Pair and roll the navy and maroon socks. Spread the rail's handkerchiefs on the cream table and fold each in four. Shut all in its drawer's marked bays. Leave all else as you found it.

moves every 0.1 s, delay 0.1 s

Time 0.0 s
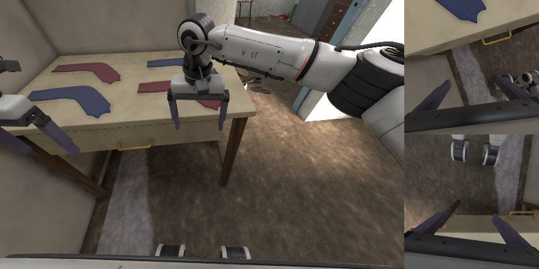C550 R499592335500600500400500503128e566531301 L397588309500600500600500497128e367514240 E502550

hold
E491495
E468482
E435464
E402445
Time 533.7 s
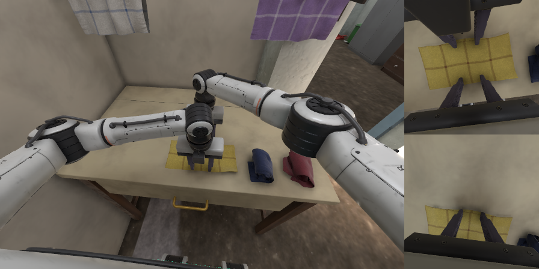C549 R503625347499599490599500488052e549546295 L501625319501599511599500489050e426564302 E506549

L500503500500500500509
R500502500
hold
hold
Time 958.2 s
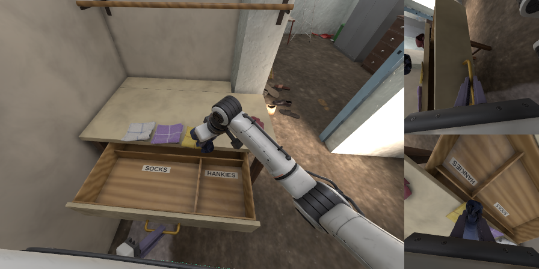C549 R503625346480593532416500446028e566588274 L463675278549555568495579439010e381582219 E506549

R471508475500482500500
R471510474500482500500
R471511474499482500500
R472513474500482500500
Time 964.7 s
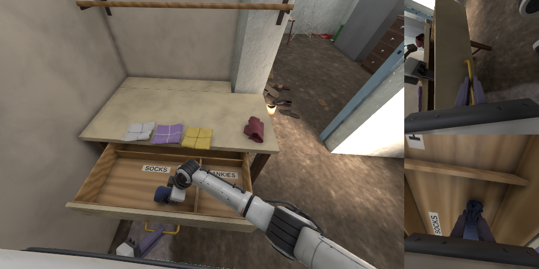C549 R466675311463593504490500401028e549596264 L463675278549555568495579439010e381582219 E506549

R500499499500499500509
hold
R500500500501500500509
hold
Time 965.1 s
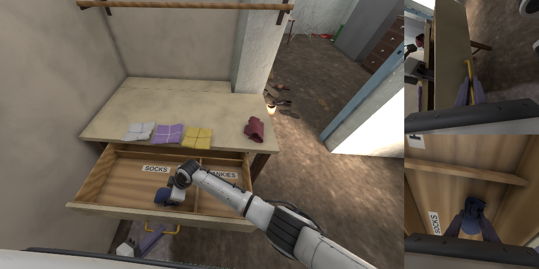C549 R466674311463593503490500400053e549596264 L463675278549555568495579439010e381582219 E506549

R500501499
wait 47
R500499500500500500508
hold
R500500500
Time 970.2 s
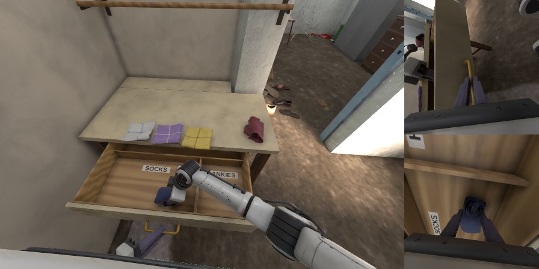C549 R466675311463593504490500400053e549597263 L463675278549555568495579439010e381582219 E506549

hold
R499500499500500500510
hold
R500500499500500500509
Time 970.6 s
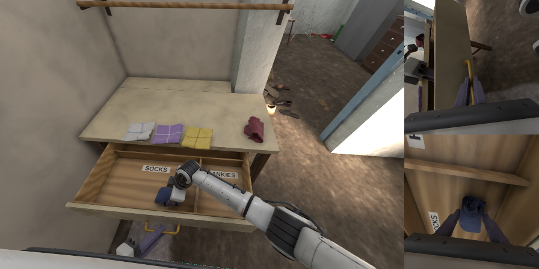C549 R466675311463593504490500400069e549596264 L463675278549555568495579439010e381582219 E506549

hold
hold
R500500500
hold
hold
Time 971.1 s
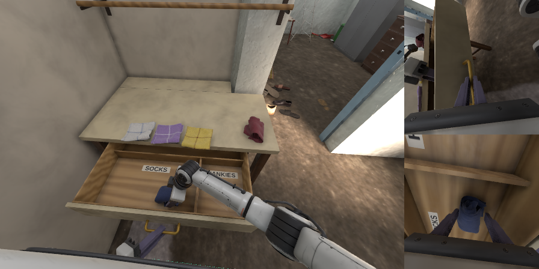C549 R466675311463593504490500400078e549597263 L463675278549555568495579439010e381582219 E506549

hold
hold
hold
hold
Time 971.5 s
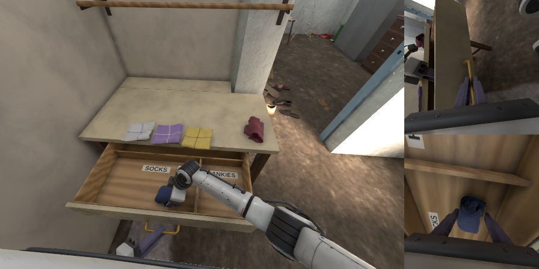C549 R466675311463593504490500400078e549597263 L463675278549555568495579439010e381582219 E506549

hold
R501495499
R502490499
R504486500
R505484500
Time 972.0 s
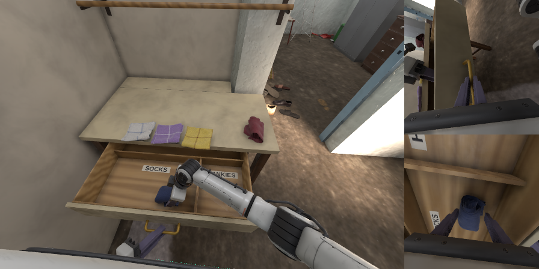C549 R467672311463593504490500400078e551597264 L463675278549555568495579439010e381582219 E506549

R506481499
R507479499
R508476499
R510474500501500500495
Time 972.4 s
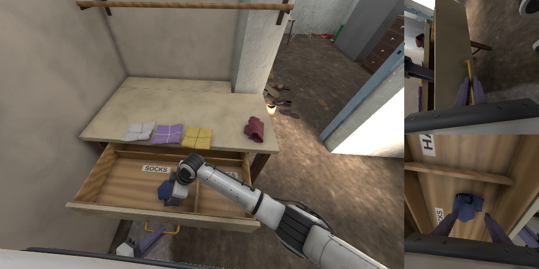C549 R470663311463593504490500401078e555597264 L463675278549555568495579439010e381582219 E506549

R513468503505500499500e520496506
R517463507510500498484
R521461513514500497500
R522463517516500496495
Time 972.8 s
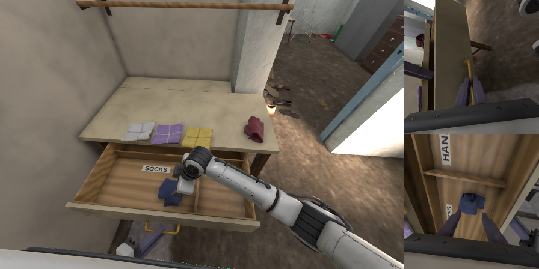C549 R476649313464592514490511401062e564595266 L463675278549555568495579439010e380582219 E506549

R519475519517501496500
R515490518518501496500
R512497518519501496500
R511498518519501497495
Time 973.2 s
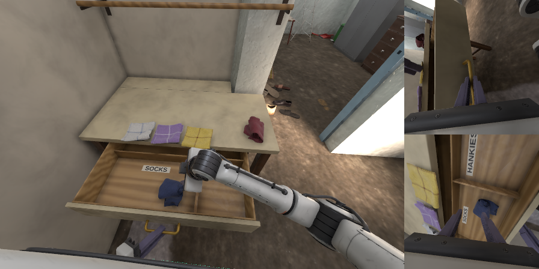C549 R484640322470587539490538408058e572594267 L463675278549555568495579439010e380582219 E506549

R510498518519501497500
R509497517518501496500
R508497516518501496500
R508497516518501497496
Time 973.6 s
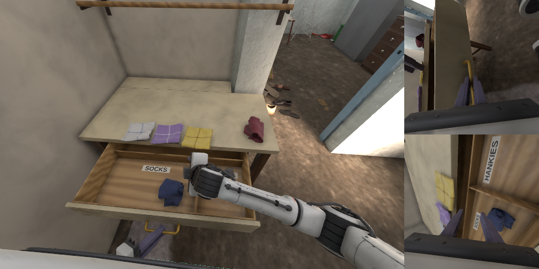C549 R489638330475574563492563423053e576595264 L463675278549555568495579439010e380582219 E506549

R507497516518501497500
R506497516517502497500
R505498515517501498500
R504498514516501498500
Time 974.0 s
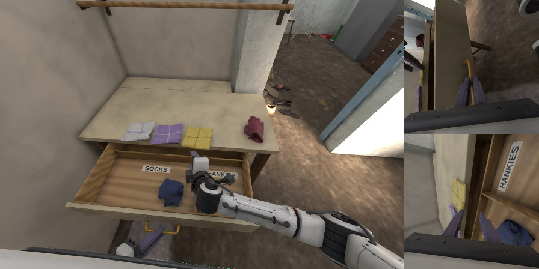C549 R492638336480559578493579439049e577598260 L463675278549555568495579439010e380582219 E506549

R504500513515501498500
R502502512514501498497
R502503511513500498500
R503504509512500499500
